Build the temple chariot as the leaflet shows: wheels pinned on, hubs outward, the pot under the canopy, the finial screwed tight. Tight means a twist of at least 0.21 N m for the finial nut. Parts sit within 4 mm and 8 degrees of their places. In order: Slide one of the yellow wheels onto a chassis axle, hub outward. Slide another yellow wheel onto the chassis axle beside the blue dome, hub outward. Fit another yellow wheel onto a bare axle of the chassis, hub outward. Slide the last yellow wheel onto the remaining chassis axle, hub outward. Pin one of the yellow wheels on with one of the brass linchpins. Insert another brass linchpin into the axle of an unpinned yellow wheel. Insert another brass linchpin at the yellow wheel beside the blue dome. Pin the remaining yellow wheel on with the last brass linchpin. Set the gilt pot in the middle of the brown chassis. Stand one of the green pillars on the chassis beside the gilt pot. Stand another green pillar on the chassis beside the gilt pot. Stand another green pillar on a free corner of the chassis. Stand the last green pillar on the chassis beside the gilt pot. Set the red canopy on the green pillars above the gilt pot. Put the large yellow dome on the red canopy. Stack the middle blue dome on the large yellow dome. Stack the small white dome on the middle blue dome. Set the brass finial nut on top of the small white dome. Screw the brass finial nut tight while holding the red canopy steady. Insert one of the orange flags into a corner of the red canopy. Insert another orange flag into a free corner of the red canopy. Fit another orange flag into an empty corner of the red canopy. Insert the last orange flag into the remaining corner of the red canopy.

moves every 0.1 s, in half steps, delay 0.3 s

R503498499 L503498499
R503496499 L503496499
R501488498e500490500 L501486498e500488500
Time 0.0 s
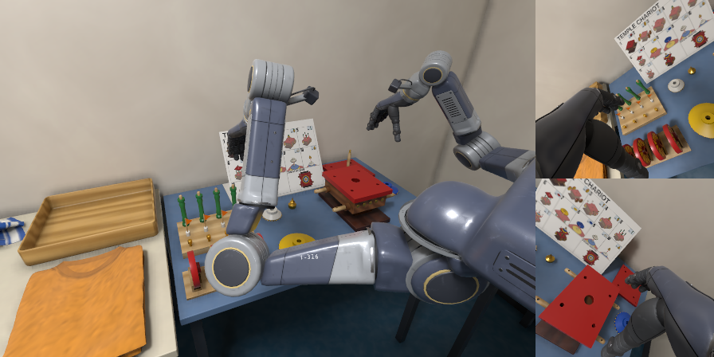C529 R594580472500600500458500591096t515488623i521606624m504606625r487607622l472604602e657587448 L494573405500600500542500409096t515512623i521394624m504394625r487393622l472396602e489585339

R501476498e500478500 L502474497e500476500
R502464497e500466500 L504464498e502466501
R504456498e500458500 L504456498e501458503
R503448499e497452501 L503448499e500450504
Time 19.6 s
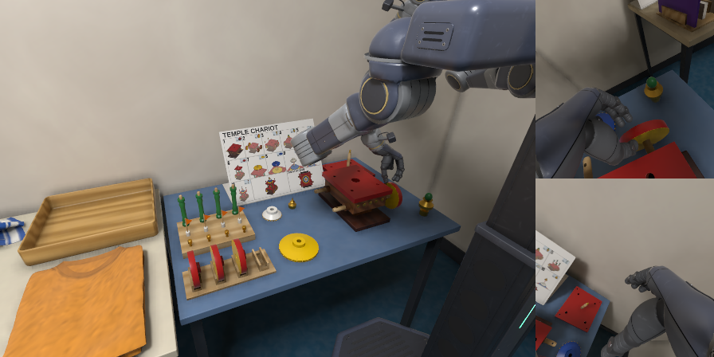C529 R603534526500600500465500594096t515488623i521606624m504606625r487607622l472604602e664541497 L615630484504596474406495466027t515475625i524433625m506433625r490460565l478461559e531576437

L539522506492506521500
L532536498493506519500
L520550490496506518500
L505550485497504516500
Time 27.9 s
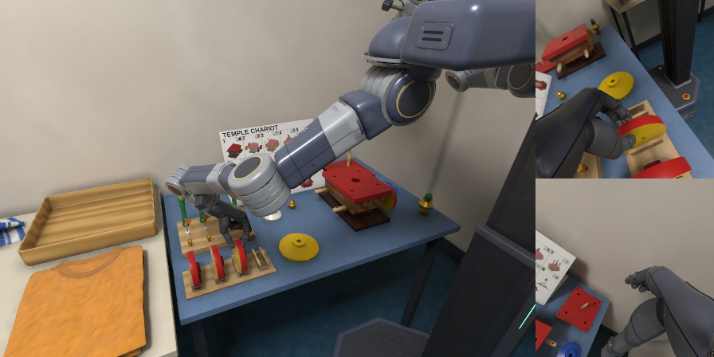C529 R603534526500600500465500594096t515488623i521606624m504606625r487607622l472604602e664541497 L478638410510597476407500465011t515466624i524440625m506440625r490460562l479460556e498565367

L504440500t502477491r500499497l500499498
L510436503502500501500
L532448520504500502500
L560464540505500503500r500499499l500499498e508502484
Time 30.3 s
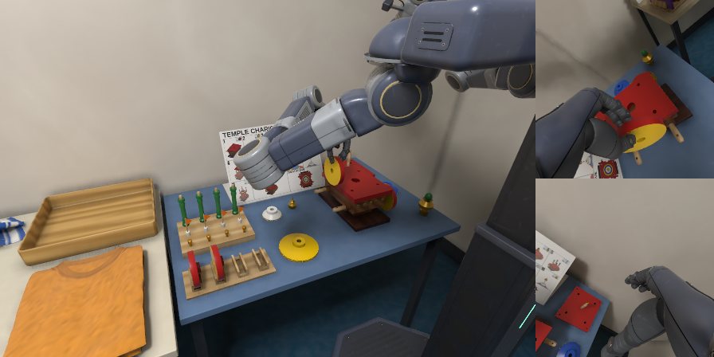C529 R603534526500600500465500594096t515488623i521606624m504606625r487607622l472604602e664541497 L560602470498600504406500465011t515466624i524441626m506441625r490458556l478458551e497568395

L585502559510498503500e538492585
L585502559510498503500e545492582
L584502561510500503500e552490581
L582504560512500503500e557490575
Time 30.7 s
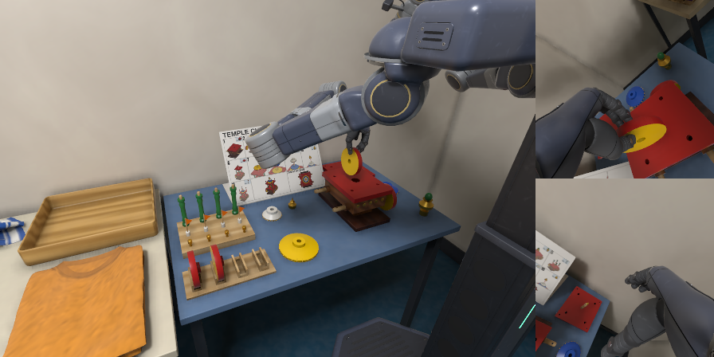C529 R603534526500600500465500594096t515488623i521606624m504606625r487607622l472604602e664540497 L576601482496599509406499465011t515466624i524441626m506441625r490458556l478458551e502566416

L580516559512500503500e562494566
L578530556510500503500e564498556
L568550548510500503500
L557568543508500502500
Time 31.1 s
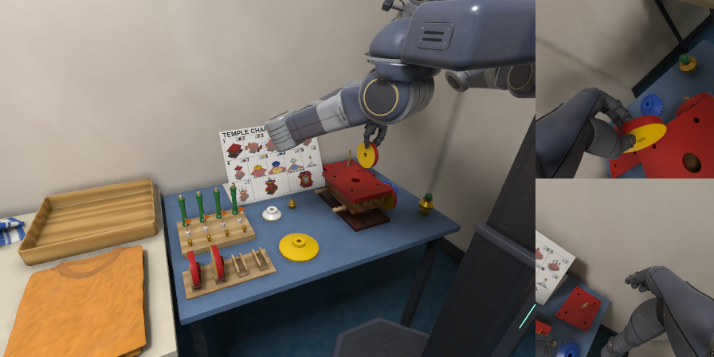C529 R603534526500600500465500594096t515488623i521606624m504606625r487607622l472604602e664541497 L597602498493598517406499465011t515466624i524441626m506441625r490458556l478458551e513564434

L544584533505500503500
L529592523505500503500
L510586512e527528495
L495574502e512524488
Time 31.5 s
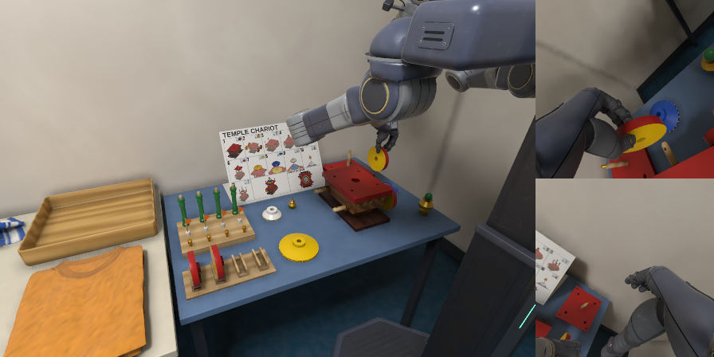C529 R603534526500600500465500594096t515488623i521606624m504606625r487607622l472604602e664541497 L612614509492597522406500465011t515466624i524441626m506441625r490458556l478458551e528565444

L484556497e503522484
L481540493e496516485
L486522493i498513495r500499500
L495506497502500501500
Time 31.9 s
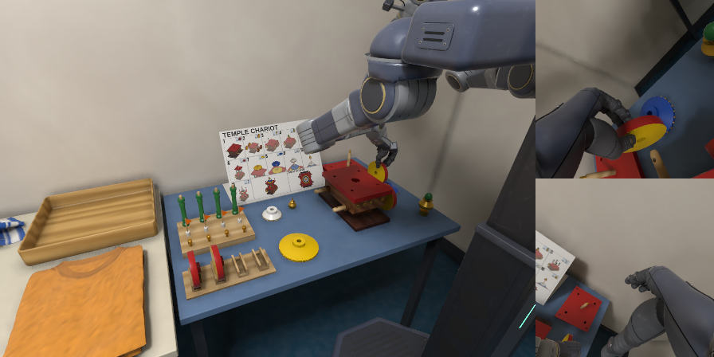C529 R603534526500600500465500594096t515488623i521606624m504606625r487607622l472604602e664541497 L615631511491597523406500465011t515466624i524441626m506441625r490458556l478458551e535571443

L499500497
hold
L499498497
L496498498502500496500
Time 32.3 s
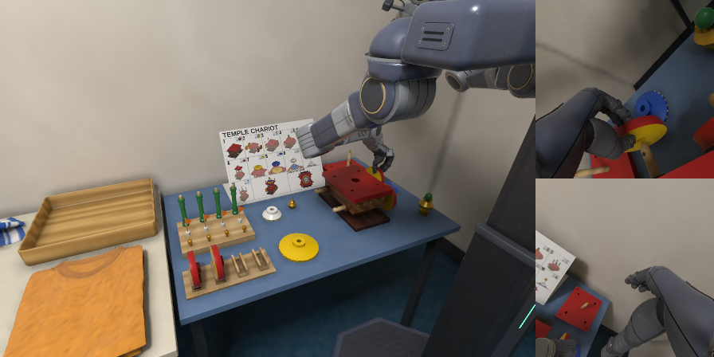C529 R603534526500600500465500594096t515488623i521606624m504606625r487607622l472604602e664541497 L613636511491597524406500465010t515466624i524441625m506441625r490457556l478458551e534573441

L493498496503500495500
L487498494503502495500
L484498492502502496500
L483500489
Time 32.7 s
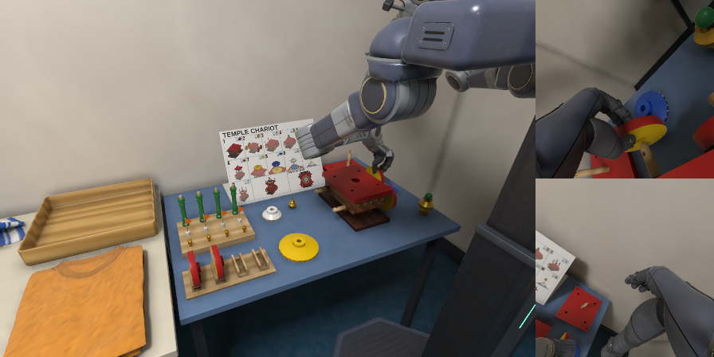C529 R603534526500600500465500594096t515488623i521606624m504606625r487607622l472604602e664541497 L612636510492597524406501465010t515466624i524441625m506441625r490457556l478458551e534574441

L481500489
L478498489
L477500489
L486498493
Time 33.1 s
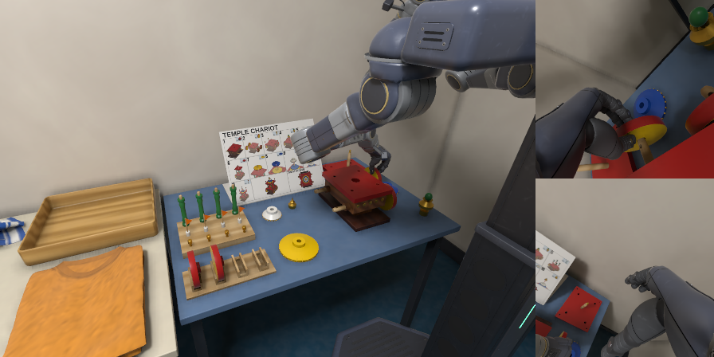C529 R603534526500600500465500594096t515488623i521606624m504606625r487607622l472604602e664541497 L609636509494597526406504466010t515466624i524441625m506441625r490457556l478458551e531575438

L495500497
hold
hold
Lt502483494i498510496m500508496
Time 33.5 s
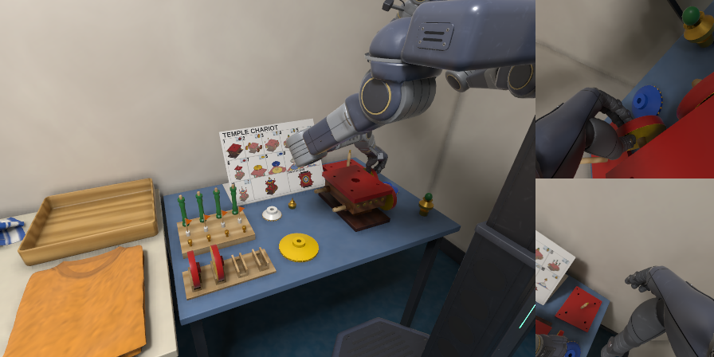C529 R603534526500600500465500594096t515488623i521606624m504606625r487607622l472604602e664541497 L606636508495597526406504466010t515466624i524441625m506441625r490457556l478458551e528576435

Lt501494498i499503499m500503499
Lt500501500i500499500m500499500
Lt500502500i500498500m500498500
Lt500503500i500497500m500497500
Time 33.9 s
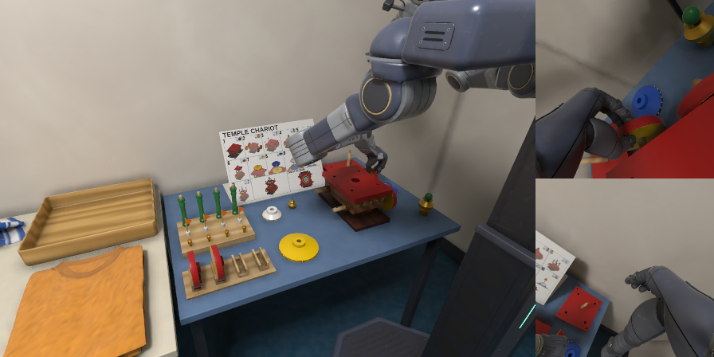C529 R603534526500600500465500594096t515488623i521606624m504606625r487607622l472604602e664541497 L606636508494597525406504466011t515466624i524441625m506440625r490457556l478458551e528576435

Lt500504500i500496500m500496500
Lt500506500i500494500m500494500r500502503l500502504
Lt500504500r500503504l500501503
Lm500498500r500502506l501502506
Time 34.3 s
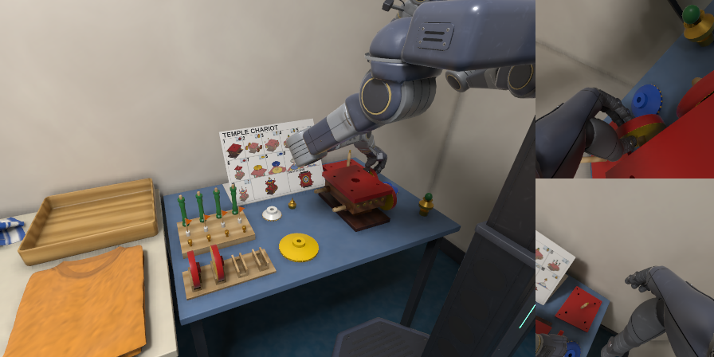C529 R603534526500600500465500594096t515488623i521606624m504606625r487607622l472604602e664541497 L605636508494597525406503466017t515469625i524438625m506437625r490457556l478458551e528576435

Ll501501504
L500494496i499500500l500500503
L504478493497498505500r500500502l500500502
L509462491496496513500r500500502
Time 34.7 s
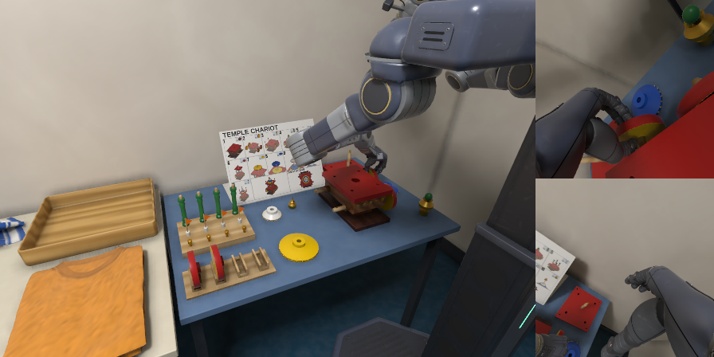C529 R603534526500600500465500594096t515488623i521606624m504606625r487607622l472604602e664541497 L605636508494597525406503466025t515473624i524432625m506432625r490460561l478460556e528576435

L522466495494496517500r500500502
L532480502493494519500r500500502l501500501e538464550
L541494511492494521500
L547504518492494521500
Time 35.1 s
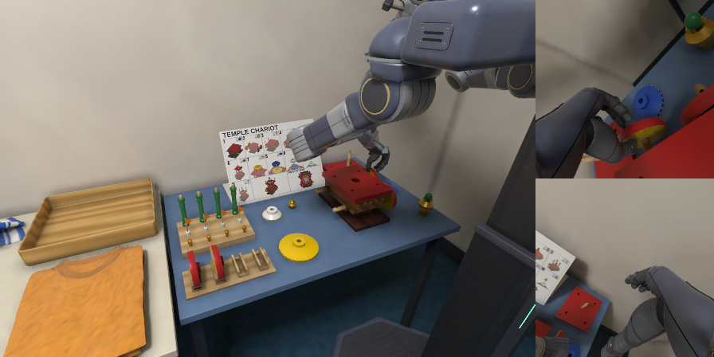C529 R603534526500600500465500594096t515488623i521606624m504606625r487607622l472604602e664541497 L606632507489597524407498464026t515474625i523432625m506433625r490460564l478461558e528574437

L542516518493494519500l500500501
L531528518495494520500
L516544517495494520500
L505554513494496517500
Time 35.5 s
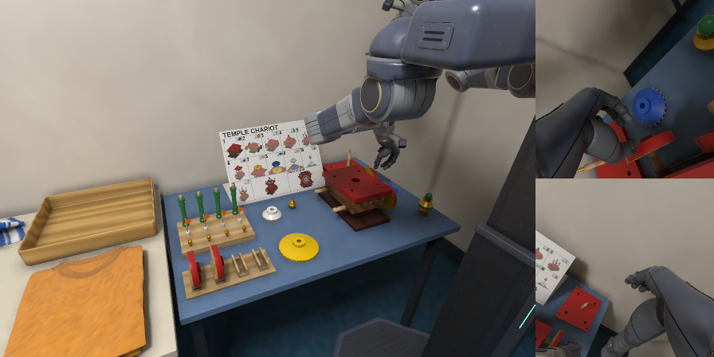C529 R603534526500600500465500594096t515488623i521606624m504606625r487607622l472604602e664541497 L615631510472595516410480460026t515474625i523433625m506433625r490460566l479461559e540567448

L488544505497498512500
L477526498499498506500
L469510490
L467502486
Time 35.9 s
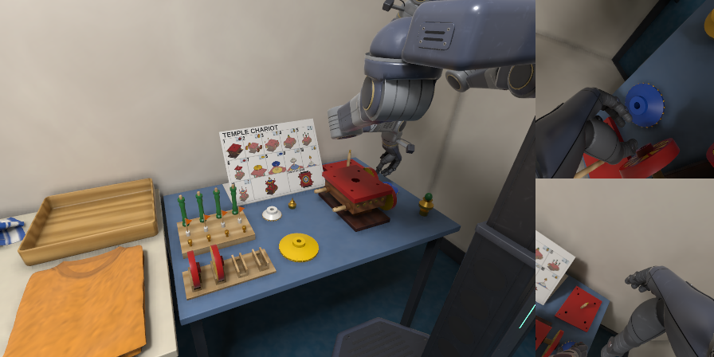C529 R604534526500600500465500594096t515488623i521606624m504606625r487607622l472604602e664541497 L618641513458590510416466459026t515474625i523433625m506433625r490460566l479461560e557565452

L470498488500500500500e472500498
L478500489
L490500493
hold
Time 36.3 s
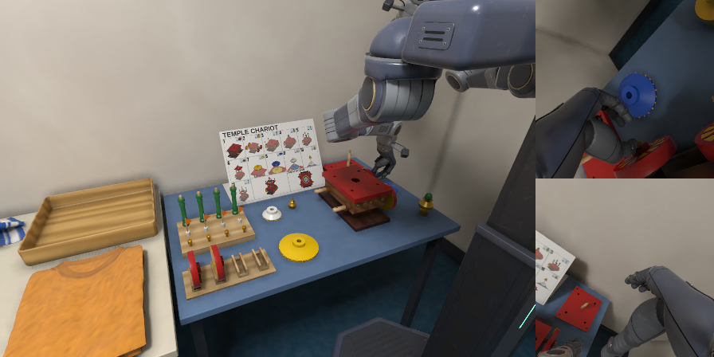C529 R603534526500600500465500594096t515488623i521606624m504606625r487607622l472604602e664541497 L611643512457590509417464458026t515473624i523433625m506433625r490460566l479461560e554567451

hold
hold
L510482498
L523464498
L527442491
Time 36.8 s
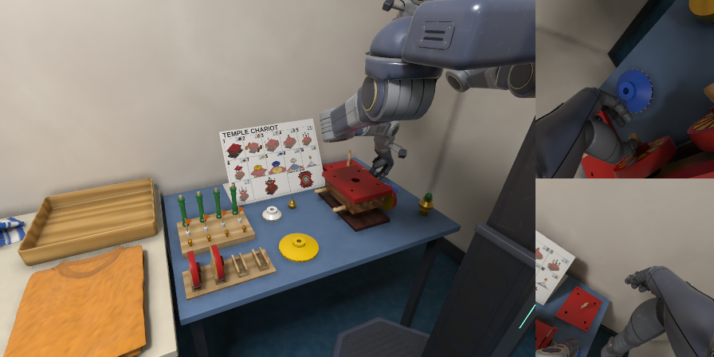C529 R604534526500600500465500594096t515488623i521606624m504606625r487607622l472604602e664541497 L610643511457590509417464458026t515473624i523433625m506433625r490460566l479461560e551566451

L518426482
L490426471501500498500e457476506
L460436458499500497500
L434450448498500495500
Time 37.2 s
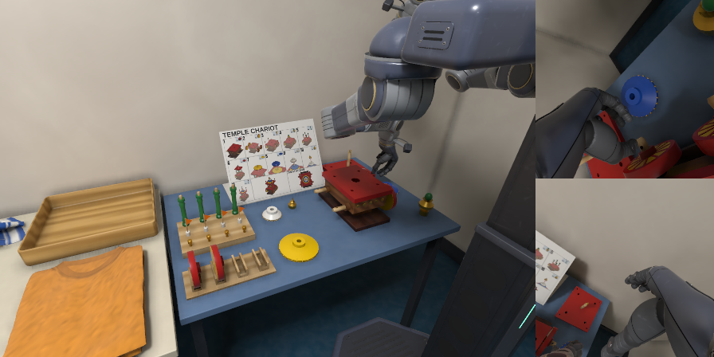C529 R603534526500600500465500594096t515488623i521606624m504606625r487607622l472604602e664541497 L614636511457590509417464458026t515474625i523433625m506433625r490460566l479461560e552564452

L420460441497500492500
L414472438496500494500e403510448
L414480438496500494500e409508440
L413490436496500494500e412512428
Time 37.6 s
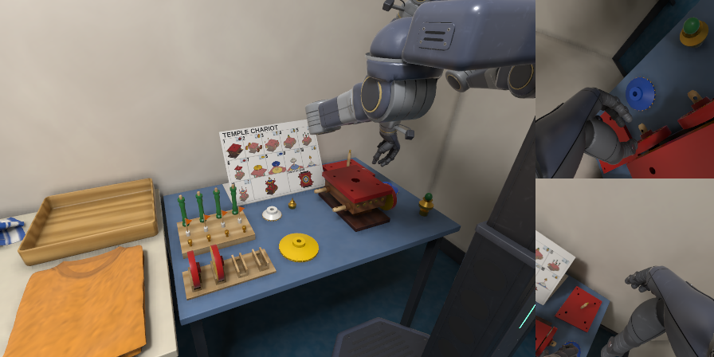C529 R603534526500600500465500594096t515488623i521606624m504606625r487607622l472604602e664541497 L607622503459591509416466458026t515474625i523433625m506433625r490460566l479461560e538561450

L412496435496502494500e418514418
L411500437496502494500e427514409
L413504437496500494500e435510401
L413506437496500494500e442506396
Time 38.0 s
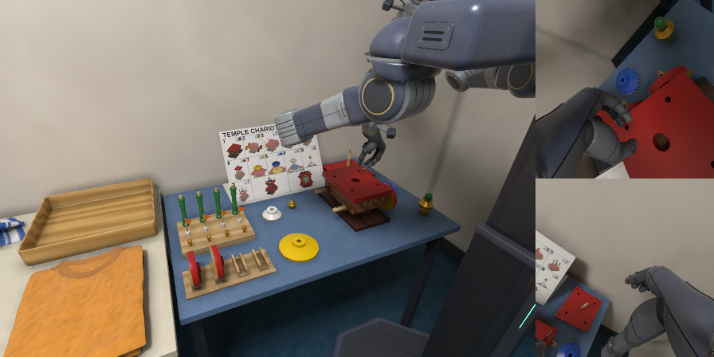C529 R603534526500600500465500594096t515488623i521606624m504606625r487607622l472604602e664541497 L588617489464593508414471459026t515474625i523433625m506433625r490460566l479461560e517564437

L413504437497502492500e449500391
L413504436497502492500e458494386
L413504436496500494500e467488386
L413504437496500494500
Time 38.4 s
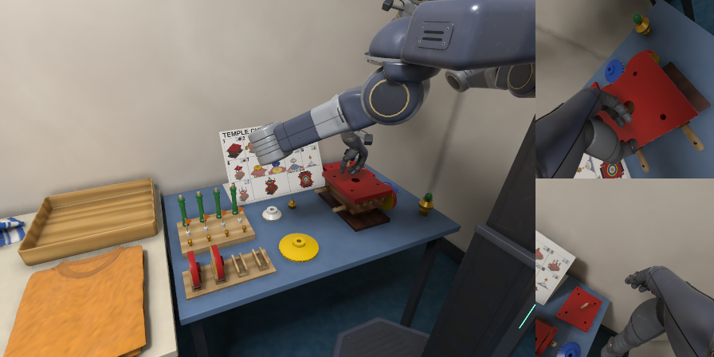C529 R603534526500600500465500594096t515488623i521606624m504606625r487607622l472604602e664541497 L569618476469595507412475460026t515474625i523433625m506433625r490460566l479461560e502566415

L412504439496502494500
L413504440496502494500
L414504438499500493500
L413504437499500493500
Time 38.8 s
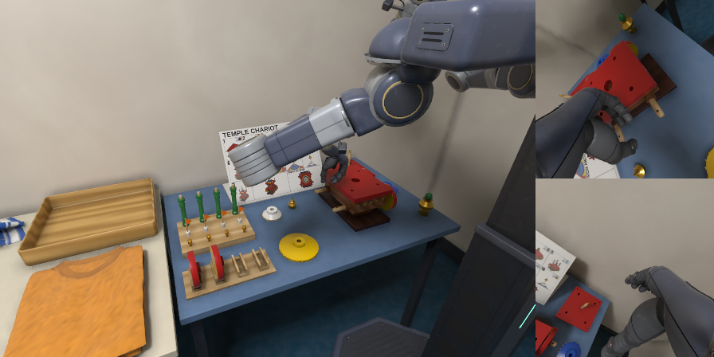C529 R603534526500600500465500594096t515488623i521606624m504606625r487607622l472604602e664541497 L552618464474596506411479461026t515474625i523433625m506433625r490460566l479461560e494564388

L414502438496502494500e513476424
L414502438496502494500e515476438
L413504440496500494500e517482446
L413504440496500494500e517486455
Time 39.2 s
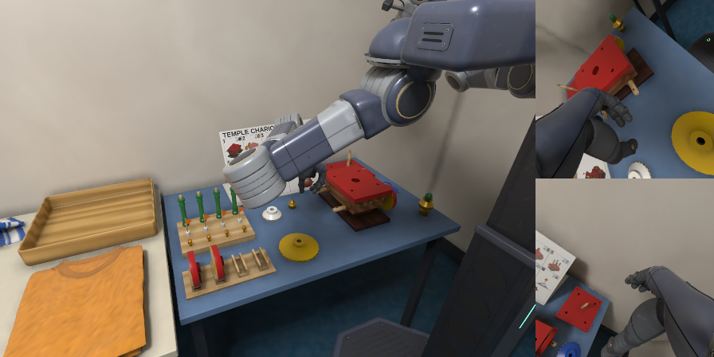C529 R603534526500600500465500594096t515488623i521606624m504606625r487607622l472604602e664541497 L531619449481598506409484462026t515474625i523433625m506433625r490460566l479461560e496560365

L414504438496502494500e515490465
L414504438498502495500e510488474
L414502438499502493500e504486482
L416502439497502492500e499486493
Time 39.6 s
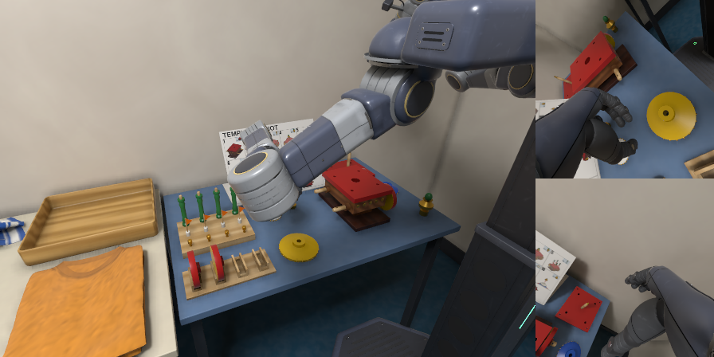C529 R603534526500600500465500594096t515488623i521606624m504606625r487607622l472604602e664541497 L511620435486599503408488463026t515474625i523433625m506433625r490460566l479461560e500556352

L416502439496500494500e495488502
L414502438496500494500e490486506
L416504439498502495500e487490514
L419502443498502495500e482490523
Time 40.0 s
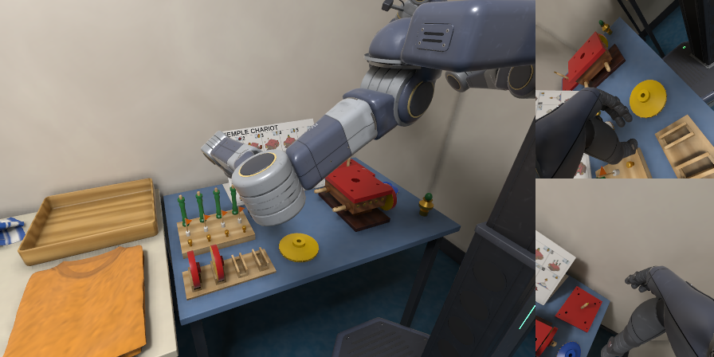C529 R603534526500600500465500594096t515488623i521606624m504606625r487607622l472604602e664541497 L492621422492600503407494464026t515474625i523433625m506433625r490460566l479461560e502554347

L424502445496502494500e479488530
L441502456e479492530
L459500469498500499500e484494523
L481498484498500499500
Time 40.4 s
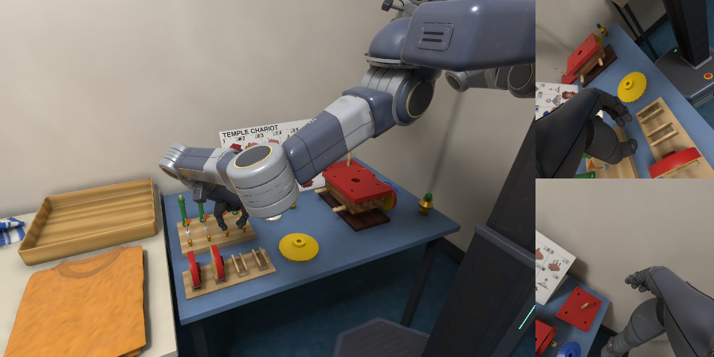C529 R603534526500600500465500594096t515488623i521606624m504606625r487607622l472604602e664541497 L474622408497600501406498465026t515474625i523433625m506433625r490460566l479461560e499551349

L496498494
hold
hold
L503522499
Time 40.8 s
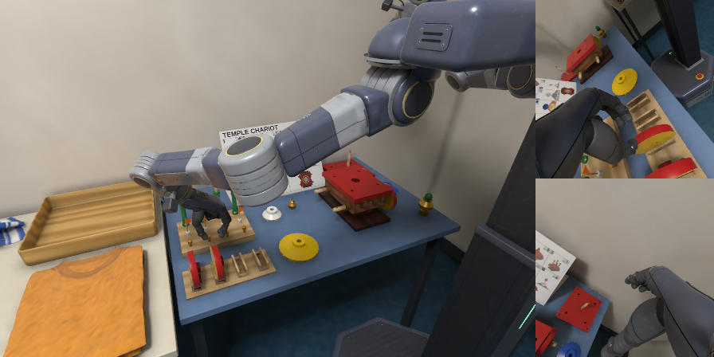C529 R603534526500600500465500594096t515488623i521606624m504606625r487607622l472604602e664541497 L464622402500600501406501465026t515474625i523433625m506433625r490460566l479461560e496550354

L504546500
L504554500
L503552499499498502500
L503544499
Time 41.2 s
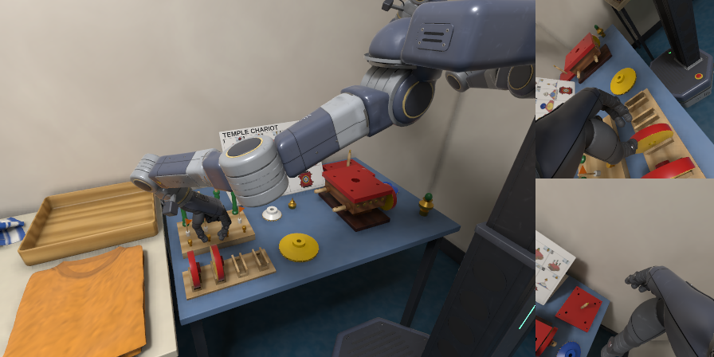C529 R603534526500600500465500594096t515488623i521606624m504606625r487607622l472604602e664541497 L464626401500600500406500465026t515474625i523433625m506433625r490460566l479461560e496551355

L503530499
L503514499
hold
hold
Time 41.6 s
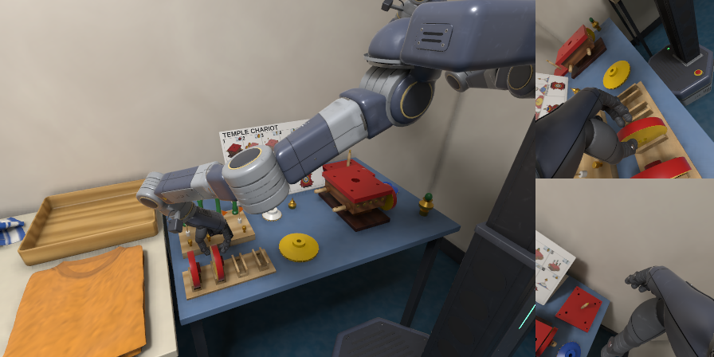C529 R603534526500600500465500594096t515488623i521606624m504606625r487607622l472604602e664541497 L464637402500600500407500464026t515474625i523433625m506433625r490460566l479461560e497557359

hold
Lt500495500i500505500m500505500
hold
Lt500495500i500505500m500505500
Lt500495500i500505500m500505500
Lt500495500i500505500m500505500
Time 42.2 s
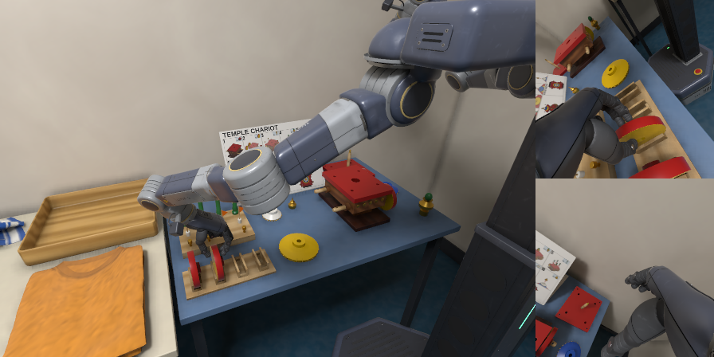C529 R603534526500600500465500594096t515488623i521606624m504606625r487607622l472604602e664541497 L464638402500600500407500464025t515473625i523433625m506434625r490460566l479461560e497558359

Lt500499500i500505500m500506500
Lt500495498i500502499m500503499
Lt501485495i499505498m499505497r500500498l500500498
Lt502476491i498508496m499508495r500500497l501500497
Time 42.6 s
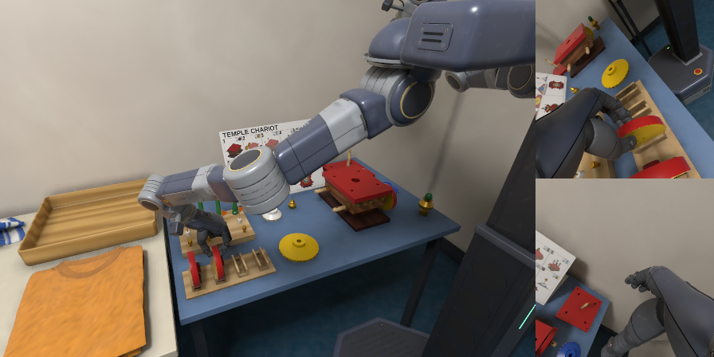C529 R603534526500600500465500594096t515488623i521606624m504606625r487607622l472604602e664541497 L464638402500600500407500464014t515468625i524440626m507440626r490460566l479461560e497558359

Lt503476491i498510496m499510495
Li498511496m499511495r500500497l501499497
Lr500500497
L503486499l500500498e496488498
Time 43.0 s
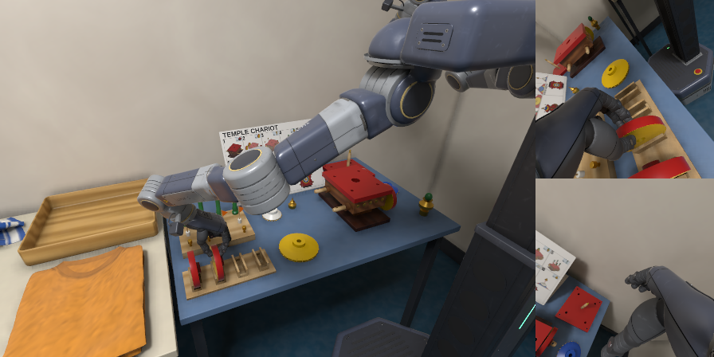C529 R603534526500600500465500594096t515488623i521606624m504606625r487607622l472604602e664541497 L464638402500600500407500464011t515467624i523440625m506440626r490460564l479461558e497558359

L501462498r500500497l500500498e494478490
L501444498500502500500e497472483
L503434499t502478492r500499497l500499498e498472481
L512446503500508500500e497476488
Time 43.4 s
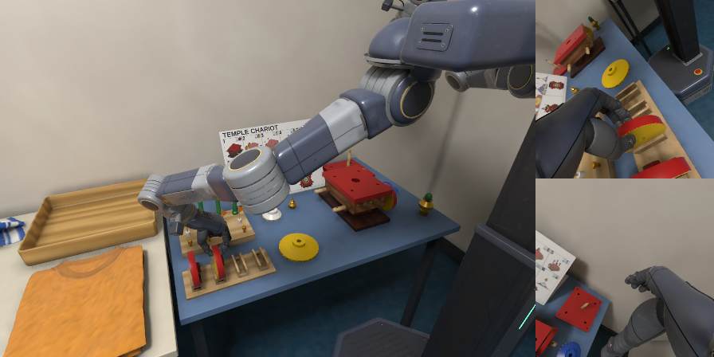C529 R603534526500600500465500594096t515488623i521606624m504606625r487607622l472604602e664541497 L464637402500600500406500465011t515466624i523440625m505441625r490460561l479460555e497557359

L523472511500522500500e496484500
L531490518497532501500r500499498l500499498
L537498520497534501500
L537500520497534501500
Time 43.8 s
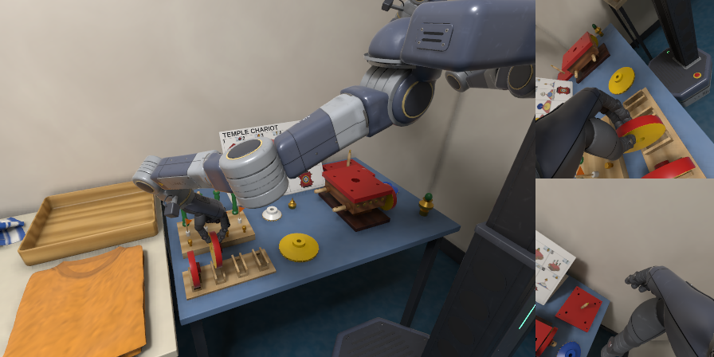C529 R603534526500600500465500594096t515488623i521606624m504606625r487607622l472604602e664541497 L464625402500600500405499467011t515466624i523440625m505441625r490459558l478459553e496551355

L537500520497536501500i499512496r499498499
L538500518497536501500e488490521
L538500518497536501500
L537500520496536503500
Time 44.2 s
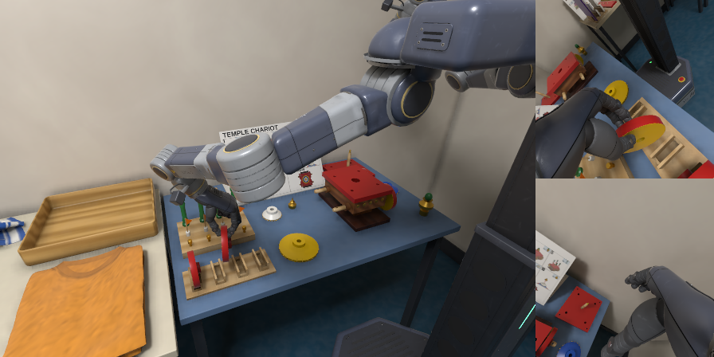C529 R603534526500600500465500594096t515488623i521606624m504606625r487607622l472604602e664541497 L471624406499600498401499489011t515466624i523440625m505441625r490458556l478458551e495550357

L537500520497536501500
L538500518497536501500
L538500518497536501500
L540500519497534501500
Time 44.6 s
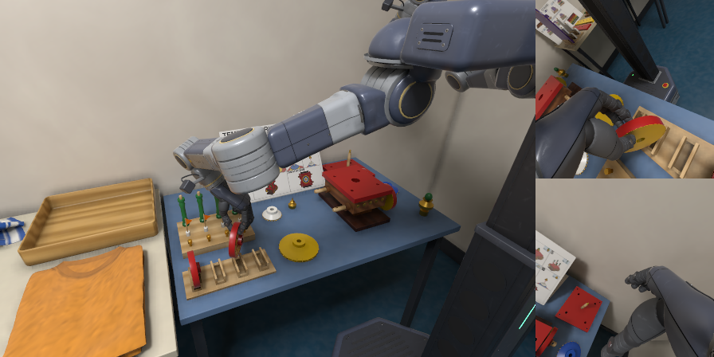C529 R603534526500600500465500594096t515488623i521606624m504606625r487607622l472604602e664541497 L478625410497600497401497517011t515466624i524441625m505441625r490457556l478458551e493549361

L538500518495534502500e489490532
L537500520496536503500
L537500520497536501500
L540500519497536501500
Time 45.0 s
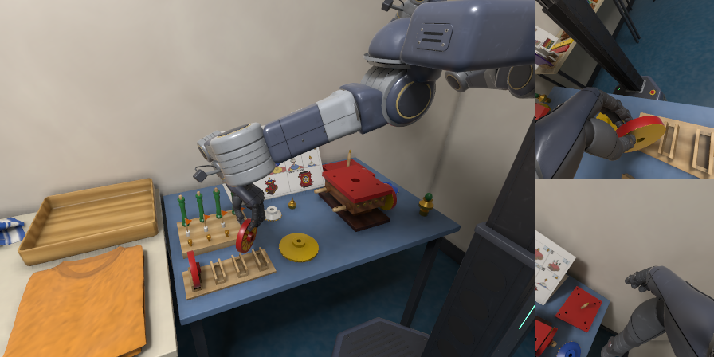C529 R603534526500600500465500594096t515488623i521606624m504606625r487607622l472604602e664541497 L487625415494600496411497546011t515466624i524441625m505441625r489457556l478458551e491549366

L538500518497536501500
L538500518497536501500
L538500518497536501500
L537500520496534503500e495496547
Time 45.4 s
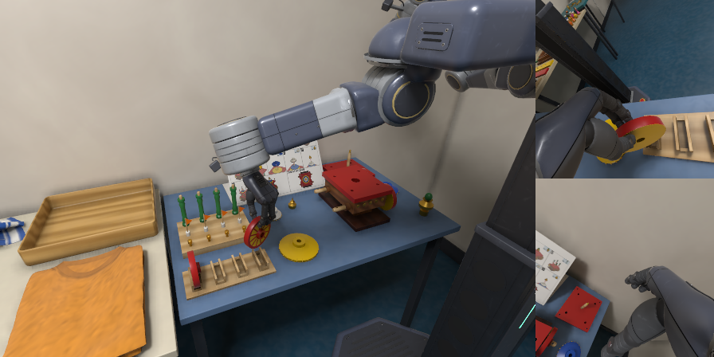C529 R603534526500600500465500594096t515488623i521606624m504606625r487607622l472604602e664541497 L495626420492600495427498569011t515466624i524441625m505441625r489457556l478458551e489548374

L538500518498534504500e496494549
L538500518499536502500
L538500518499536502500
L536500518499536502500
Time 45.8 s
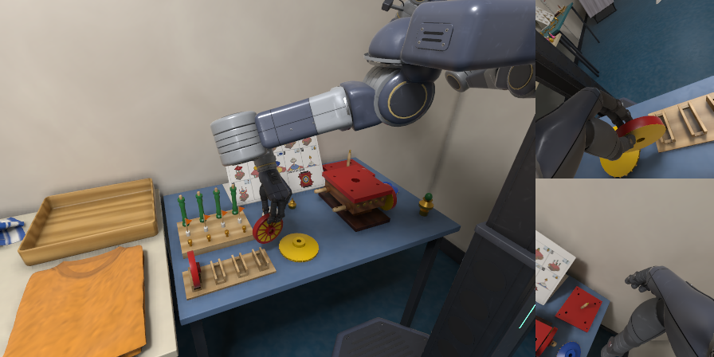C529 R603534526500600500465500594096t515488623i521606624m504606625r487607622l472604602e664541497 L503626424489599495449499586011t515466624i524441625m505441625r489457556l478458551e488548383

L538500518501536503500
L538500518501536503500
L536500518501536503500e508490557
L536500518501536503500e509478564
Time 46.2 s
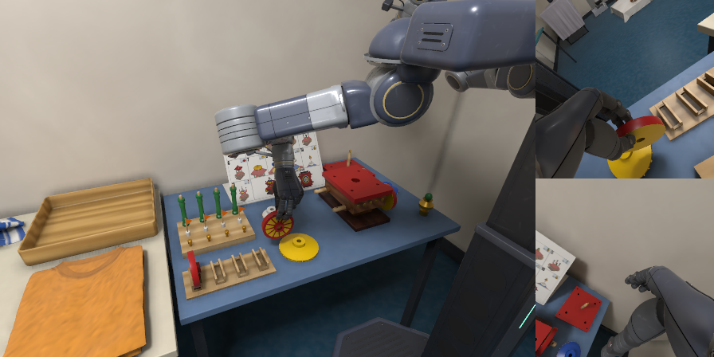C529 R603534526500600500465500594096t515488623i521606624m504606625r487607622l472604602e664541497 L510627429486599498475499597011t515466624i524441625m505441625r489457556l478458551e488548393

L538500518501536503500e511480563
L536500518503534504500e518492560
L536502518503534504500
L536500518501536503500
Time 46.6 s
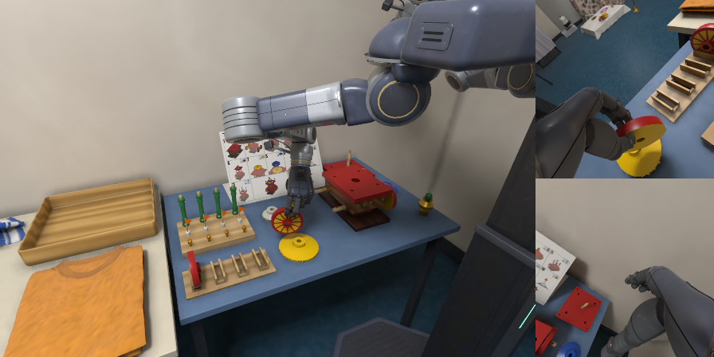C529 R603534526500600500465500594096t515488623i521606624m504606625r487607622l472604602e664541497 L517627433485599502499498600011t515466624i524441625m505441625r489457556l478458551e489545404

L537500516501536503500
L536502518503536504500
L536502518503536504500
L536500518501536503500
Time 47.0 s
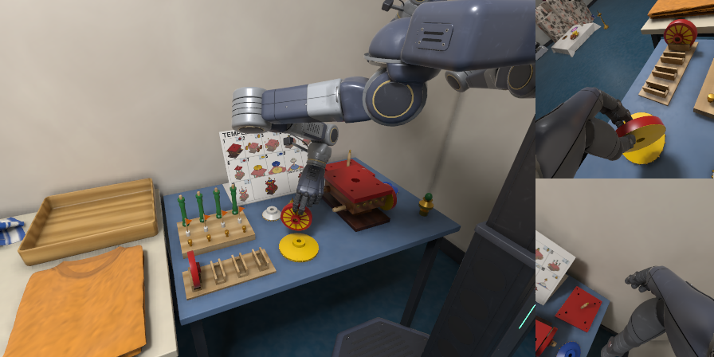C529 R603534526500600500465500594096t515488623i521606624m504606625r487607622l472604602e664541497 L525628437483598507526497597011t515466624i524441625m505441625r489457556l478458551e493545416

L536500518501536503500
L534500517501536503500
L534500517503536504500
L536500518503536504500
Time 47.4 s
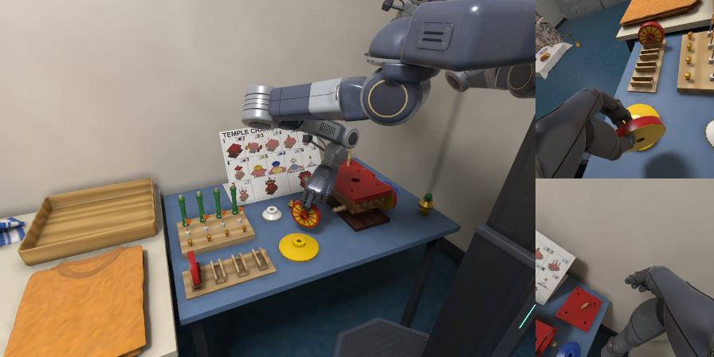C529 R603534526500600500465500594096t515488623i521606624m504606625r487607622l472604602e664541497 L534628442484598514555497584011t515466624i524441625m505441625r489457556l478458551e499546427

L536500518501534503500
L534502517501534503500i497512495m500511494
L534502517503536504500
L534506517503534504500
